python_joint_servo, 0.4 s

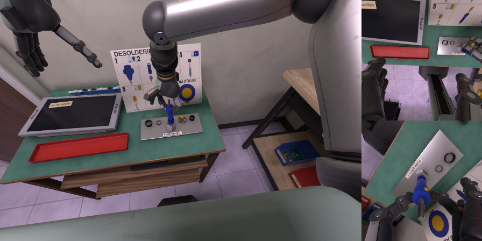R joints 119 10 -111 98 -70 26 131, 500 -5 162, 0 0 -100, 69 72 0, 28, tips 0 -24 145, 23 78 145, 0 21 146, -23 78 145. L joints 156 28 -137 96 -81 53 -132, 498 257 371, 0 0 -100, 0 -100 0, 126, tips 0 76 145, 23 -74 147, 0 -74 147, -23 -74 147. Torso joints 643. Camera 127 -7 580, 58 -7 -81, -11 -99 0
right.servo_j([2.076, 0.169, -1.936, 1.709, -1.228, 0.448, 2.293])
right.gripper.move(0.028)
right.move_thumb(0.000, -0.024, 0.145)
right.move_index(0.023, 0.078, 0.145)
right.move_middle(0.000, 0.021, 0.146)
right.move_ring(-0.023, 0.078, 0.145)
left.servo_j([2.715, 0.497, -2.395, 1.682, -1.408, 0.917, -2.305])
left.gripper.move(0.126)
left.move_thumb(0.000, 0.076, 0.145)
left.move_index(0.023, -0.074, 0.147)
left.move_middle(0.000, -0.074, 0.147)
left.move_ring(-0.023, -0.074, 0.147)
torso.move(0.643)

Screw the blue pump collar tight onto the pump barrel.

right.servo_j([2.072, 0.168, -1.936, 1.708, -1.228, 0.445, 2.301])
right.gripper.move(0.029)
right.move_thumb(0.000, -0.025, 0.145)
right.move_index(0.023, 0.079, 0.144)
right.move_middle(0.000, 0.022, 0.146)
left.servo_j([2.715, 0.497, -2.395, 1.681, -1.408, 0.917, -2.306])
